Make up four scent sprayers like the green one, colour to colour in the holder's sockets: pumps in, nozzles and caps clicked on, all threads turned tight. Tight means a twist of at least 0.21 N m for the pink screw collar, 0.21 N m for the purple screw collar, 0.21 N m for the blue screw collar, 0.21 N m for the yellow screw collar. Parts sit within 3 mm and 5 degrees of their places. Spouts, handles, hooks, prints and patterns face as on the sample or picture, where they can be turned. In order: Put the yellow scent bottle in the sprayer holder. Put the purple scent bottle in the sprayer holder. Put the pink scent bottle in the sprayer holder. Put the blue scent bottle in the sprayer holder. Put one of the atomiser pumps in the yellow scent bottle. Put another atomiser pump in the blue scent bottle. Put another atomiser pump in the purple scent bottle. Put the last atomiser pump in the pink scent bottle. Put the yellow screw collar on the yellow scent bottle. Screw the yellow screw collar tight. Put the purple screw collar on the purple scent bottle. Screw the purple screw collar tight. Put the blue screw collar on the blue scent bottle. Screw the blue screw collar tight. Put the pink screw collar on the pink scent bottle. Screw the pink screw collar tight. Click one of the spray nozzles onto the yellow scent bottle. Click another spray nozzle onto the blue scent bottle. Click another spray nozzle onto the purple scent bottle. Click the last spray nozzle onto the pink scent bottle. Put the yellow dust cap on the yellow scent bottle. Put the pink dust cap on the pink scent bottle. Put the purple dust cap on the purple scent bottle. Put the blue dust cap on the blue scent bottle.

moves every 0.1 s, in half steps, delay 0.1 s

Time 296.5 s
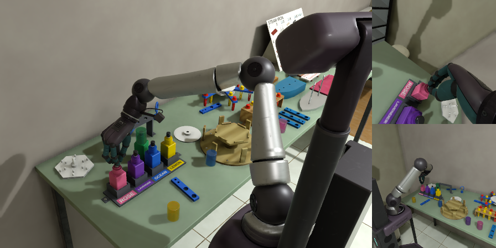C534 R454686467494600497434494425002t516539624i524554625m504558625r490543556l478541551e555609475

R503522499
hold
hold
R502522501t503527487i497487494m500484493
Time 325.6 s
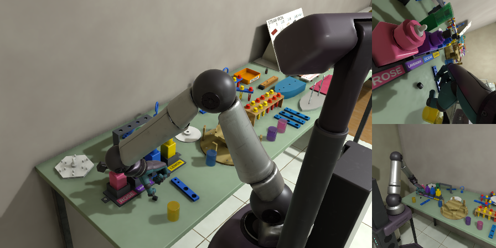C534 R487708459520598495531499595014t517526606i517568608m506543574r490540566l478539560e526593422

R503516497526502582500
R503530497519502564500e538484481
R504534495511500541500e506496492
R503534497505500524500
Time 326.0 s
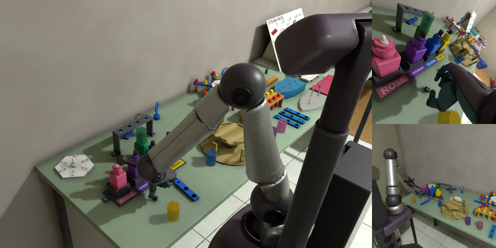C534 R485712459488599505532500595014t517526606i517568608m506543574r490540566l478539560e535589418

hold
R503512499
hold
hold
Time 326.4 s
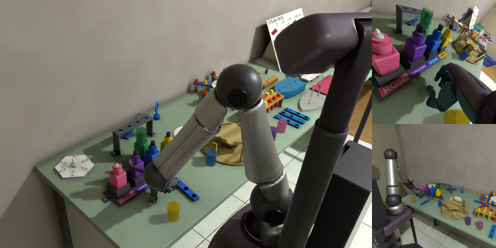C534 R485715459483598505532500595014t517526606i517568608m506543574r490540566l478539560e533589417

R502500501
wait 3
R500506500
R497516501
R497526501
R500530500
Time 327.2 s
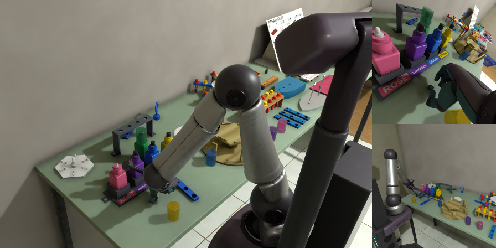C534 R485716459483598505532500595014t517526606i517568608m506543574r490540566l478539560e530590417

R502528501
R502520501
R502512501
R502504501500502500500
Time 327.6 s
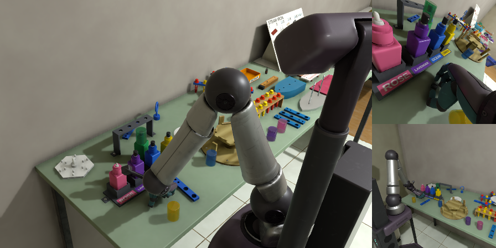C534 R484721459483598505532500595014t517526606i517568608m506543574r490540566l478539560e526592418

hold
hold
R504500500
hold
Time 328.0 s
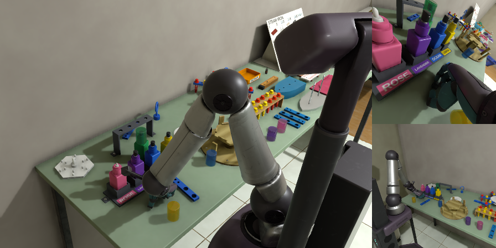C534 R485721459483598506533500594014t517526606i517568608m506543574r490540566l478539560e525593418

hold
Rt500505500i500495500
R502498501
Ri500495500
Ri501495500
Rt500501500i500495500
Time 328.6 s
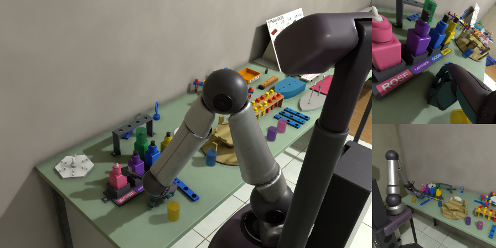C534 R485721459483598506533500594007t517531606i518562608m506543574r490540566l478539560e525593418

Rt500497500i501495500
Ri500495500
Rt500501499i500498499m500500499r500500499l501500499
Rt501505498i501498497m500500497r500500497l501500497
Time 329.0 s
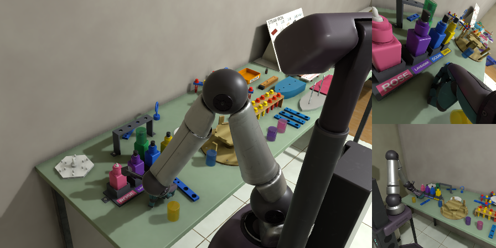C534 R484721459483598506533500594006t517529606i518557608m506543574r490540566l479539560e525593418

hold
Ri501496498m500500497r500500497
Rt500502500m500500497r500500497l500500497
R503496499m500500497r500500497
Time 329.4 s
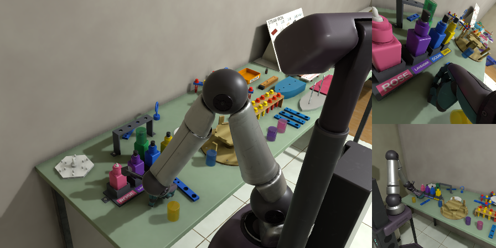C534 R484721459483598506533500594003t518533606i519558607m506543571r490540563l479539557e525593418

R503488499m500500497r500500497
R502482501m500500497r500500497l500501498
R504482502
R502486501t499502498m500500497r500501498l500501498
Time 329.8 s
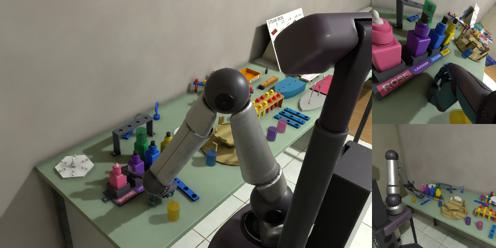C534 R485719459483598506533500594003t518532607i519558608m506543567r490540559l479540554e527591417

hold
hold
Ri500497498m500501499r499501499l500501499
hold
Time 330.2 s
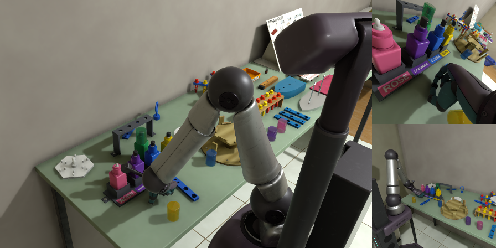C534 R484718459483598506533500594003t517533606i519558608m506544565r490541558l478541552e528591417

hold
hold
hold
R504486502500498496500
R505474504498496490500
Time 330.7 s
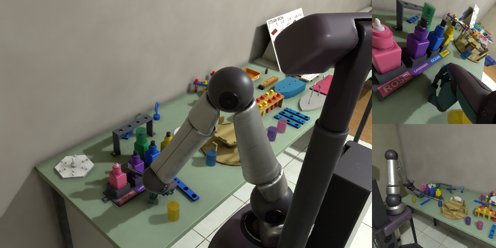C534 R484718459484599506533500595003t517533606i518559608m506544564r490542557l478541552e529591417

R508468508492492477500
R508470512487486462500
R511478515486482451500
R510484517484480446500
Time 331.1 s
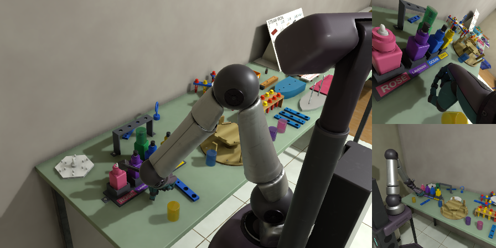C534 R486714460497600501528500596003t517533606i518559608m506544564r490542557l478541552e531590420

R512492518485480442500
R511496515488480441500
R513502516490480442500
R514504514492480440500
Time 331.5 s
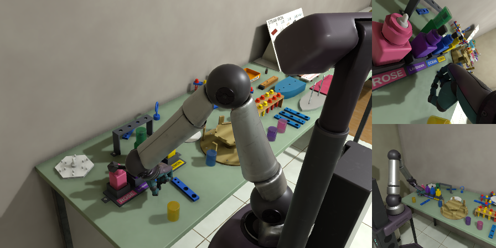C534 R489712463529595495517500599003t517533606i518559608m506544564r490542557l478541552e524594424

R514508514492480440500
R512512514494480441500
R512522514495480444500
R512530512497482449500
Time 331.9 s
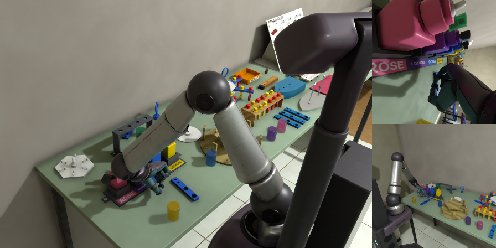C534 R491713465559580497506500600003t517533606i518559608m506544564r490542557l478541552e513601426

R510534508499486465500
R507532505500492480500
R506522502501496492500
R504512502
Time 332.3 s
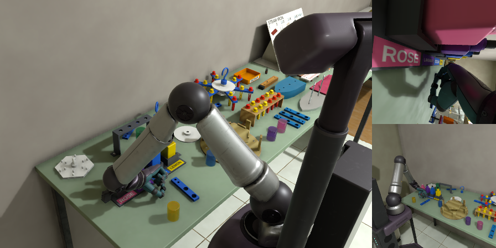C534 R493718466574567501499501600003t517533606i518559608m506544564r490542557l478541552e506608427

hold
hold
hold
Ri501497499r500501500
Rt500501500i500499500r500501500
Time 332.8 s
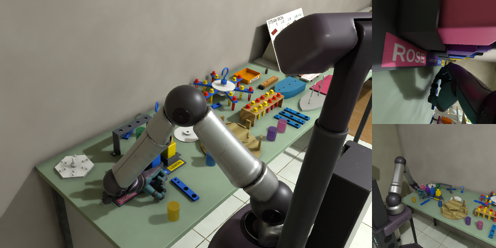C534 R493719467575567501498500600003t517533606i518559608m506544564r490542557l478541552e505608427

Rt500499500i500501500r500499500
Rt500496501i499503500r500499500
Rt500494501i500505499
Rt500491501i499510499m500499504r500500502l500499501
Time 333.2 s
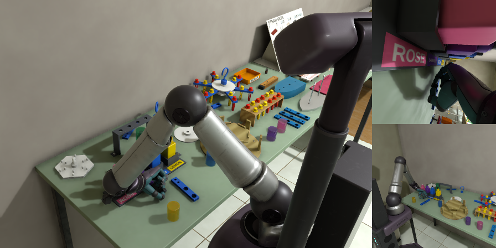C534 R493719467575567501498500600008t517530607i518562608m506544564r490541557l478541552e505608427

Rt500495500i499507500m500499507r500501504l501498505
Rt500498499m500499507r500499506
Rm500500506r500499504l500499503
Rr500500502l500500502
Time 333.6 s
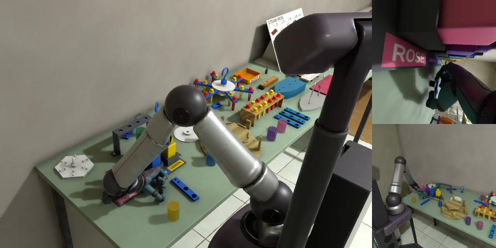C534 R493719467574567501498500600016t517525607i517569608m506543571r490541562l479539556e505608427

Rr500500502l500500502
Rm500500501r500500502
Rr500500502l500500502
Rr500500502
Rl501500501
R502494501
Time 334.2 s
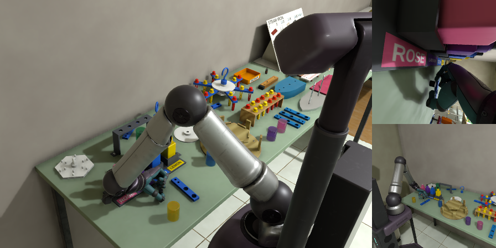C534 R493719467574567501498500600016t517525606i517569608m506543574r490541566l478539559e505608427

R502486501
R502476501e515488506
R503470499
R504468500
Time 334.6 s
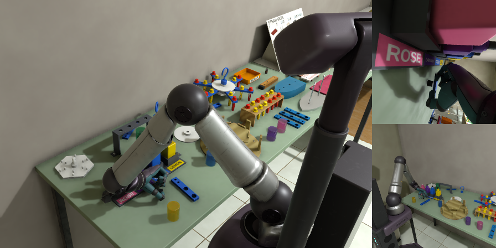C534 R493716467574567501498500600016t517525606i517569608m506543574r490541566l479539559e507607427

R503474499
R503482499
hold
R502494501
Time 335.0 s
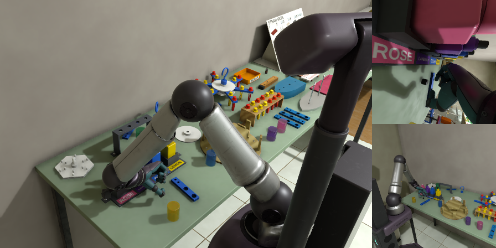C534 R493713466574567501498500600016t517525606i517569608m506543574r490541566l479539559e509605427

hold
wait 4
Rt500500501i500501502m500500501
Rt500495509i500508511m499501512
Rt500482517i501522517m498513534
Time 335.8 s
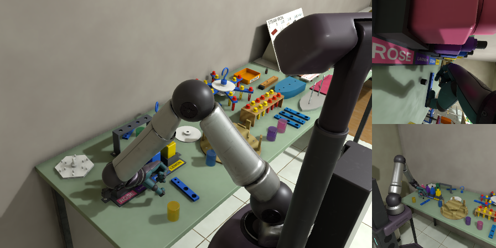C534 R493713467574567501498500600017t517525607i517569609m506543575r490541566l479539559e509605427

Rt499470516i504531514m499542547
Rt500470508i505525506m501555539
Rt498479500i506512500m502545518
Ri504505498m502528502
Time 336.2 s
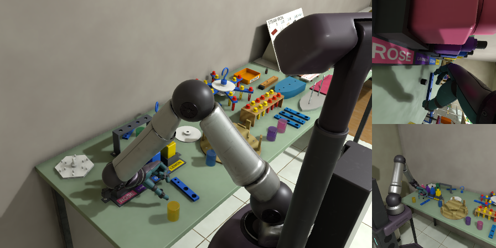C534 R493713467574567501498500600085t517494624i521602625m505587625r490541566l479539559e509605427

Rt498496499i502503499m500513499
hold
hold
hold
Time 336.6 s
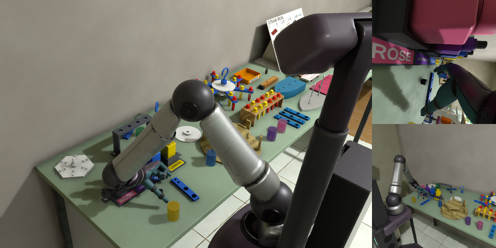C534 R493713467574567501498500600096t515488623i524606624m506606625r490541566l479539559e509605427

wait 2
R503494499t500508501i500489501m500492500
R503486499t500512501i500485501m500488500
R503474499499500502500t500515501i500486500m500488500
R502462501500498504500t500513500i500489500m500488500
R502450501500496511500t500513500i500488500m500488500
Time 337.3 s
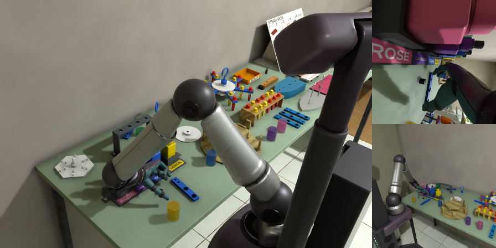C534 R493709466574567501498500600073t515503624i523589625m506593625r490541566l479539559e511603427

R502442501499492517500t500513500i500487500m500488500
R501440498497488527500t500513500i500488500m500488500
R501442498497484540500t500511500i500488500m500488500
R501452498495478550500t500509500i500488500m500488500
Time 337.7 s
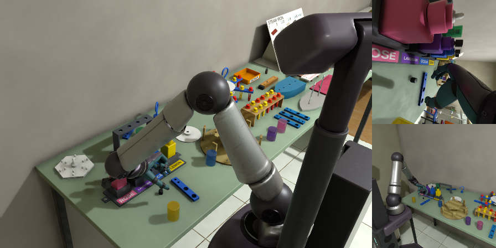C534 R492701467564577505492500600043t515518624i523574625m506577625r490541566l479539559e523594424

R501464498491474557500t500509500i500495500m500488500
R501478498489472563500t500508500i500496500m500495500
R501488498487472564500t500503500m500495500
R500500500485474561500t500503500i500498500
